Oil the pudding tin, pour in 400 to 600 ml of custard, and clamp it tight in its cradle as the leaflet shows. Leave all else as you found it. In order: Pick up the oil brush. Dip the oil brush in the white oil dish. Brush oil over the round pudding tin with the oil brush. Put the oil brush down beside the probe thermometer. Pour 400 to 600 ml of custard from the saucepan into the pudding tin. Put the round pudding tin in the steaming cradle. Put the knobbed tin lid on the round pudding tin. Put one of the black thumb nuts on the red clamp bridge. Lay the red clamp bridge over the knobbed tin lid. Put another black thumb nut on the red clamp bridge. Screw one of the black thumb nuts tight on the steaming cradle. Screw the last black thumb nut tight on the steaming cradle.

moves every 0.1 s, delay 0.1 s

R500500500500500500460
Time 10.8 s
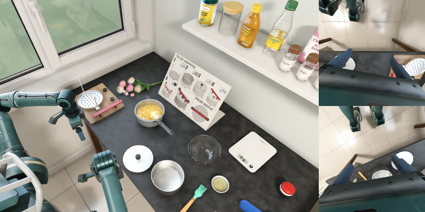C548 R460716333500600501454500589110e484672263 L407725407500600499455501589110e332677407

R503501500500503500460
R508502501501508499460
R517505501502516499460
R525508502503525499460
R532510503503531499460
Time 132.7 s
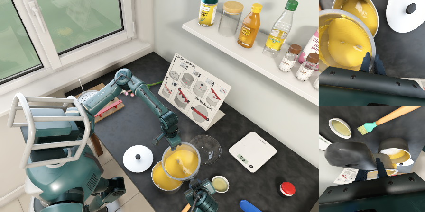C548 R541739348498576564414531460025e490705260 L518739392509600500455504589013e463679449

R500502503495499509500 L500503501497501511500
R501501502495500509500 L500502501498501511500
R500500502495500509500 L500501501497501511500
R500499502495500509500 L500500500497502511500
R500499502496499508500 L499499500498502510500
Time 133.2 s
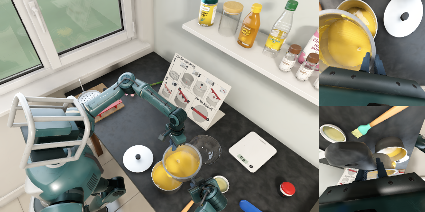C548 R542740348484580558410513458025e494704268 L518740392492599491454504589013e466684447

R500499502497499507500 L499499500498502509500
R499499502497499505500 L498499500499502507500
R499498502498500503500 L499499500500502505500
hold
R499499501
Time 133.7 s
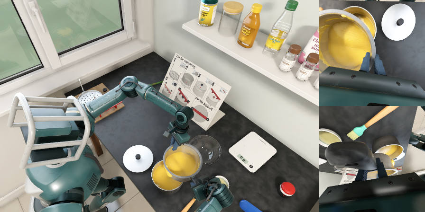C548 R542740348475581554409500458025e496703274 L519740393481597486454504589013e468687445

hold
L498500500
hold
hold
hold
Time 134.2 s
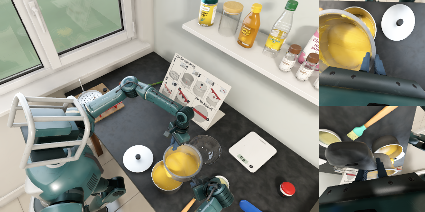C548 R542740348475581554409500458025e496703274 L519740392480597486454503589013e468687445

hold
hold
hold
hold
hold
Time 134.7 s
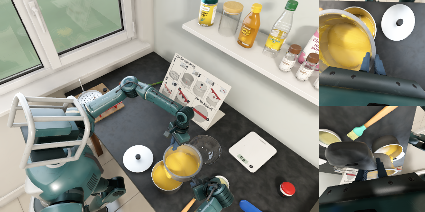C548 R542740348475581554409500458025e496703274 L519740392480597486454503589013e468687445

hold
hold
hold
hold
hold
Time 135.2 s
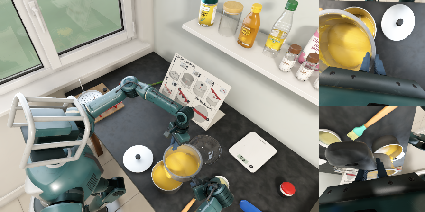C548 R542740348475581554409500458025e496703274 L519740392480597486454503589013e468687445

hold
hold
hold
hold
hold
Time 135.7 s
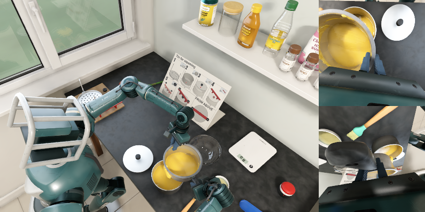C548 R542740348475581554409500458025e496703274 L519740392480597486454503589013e468687445

R500500502500499499500 L498501500502502500500
R500500502501499498500 L498501500502502499500
R499500501502500495500 L498502500504502497500e497493499
R498500501503500493500 L498502499505502494500
R498499501504500491500 L498501499506502492500
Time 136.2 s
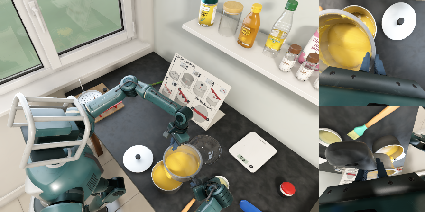C548 R542741348477581555410503457025e496703273 L519740393484598487454504589013e468686445

R498497501505500490500 L498500500506502491500
R498496501505500489500 L498498499507502490500
R497495501505500489500 L497497499507501490500
R497494501505500489500 L497497499507501490500
R497494501505500489500 L497497499507501491500
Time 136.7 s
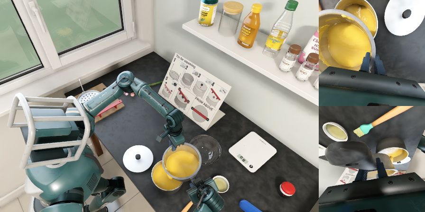C548 R542740348492579561412523459025e492705263 L518740392501600496455504589013e464682448

R497495501504500492500 L497498499506501493500
R497497501503500495500 L498499499505501495500
R499498502501500499500 L499501500503501500500
R500499502499500503500 L500501500501501504500
R501501503497500507500 L501502501499501508500
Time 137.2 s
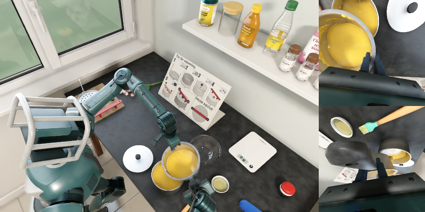C548 R541739347501575566416536460025e489706258 L517739392514599502455505589013e462678449

R501502503496500510500 L501503501497501511500e507505493
R501503503495500511500 L501504501497501512500
R501502503495500510500 L501504501497501512500
R501502503495500511500 L500503501497501512500
R501501503495499511500 L500502501496502512500
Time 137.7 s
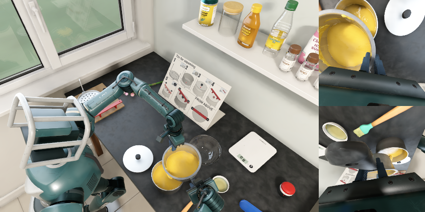C548 R542740348489579560411519458025e493705265 L518740392498600494455504589013e465682447

R500499502495500510500 L500500500497502511500
R500498501496500508500 L499498500497502509500
R499497501497500506500 L498498500499502507500
L499499500500502505500
R499498501499500502500
